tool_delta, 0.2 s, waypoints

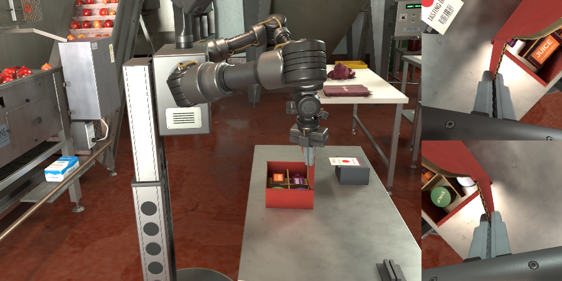R 301 505 1169, 10 98 14, 83 0 -56, 2. L 349 505 1487, 6 98 -16, -96 1 -29, 2. Base. Camera 705, -1 34 94, 100 4 0

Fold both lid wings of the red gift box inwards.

R504481501493499539498 L503518500506500461499 B500500500
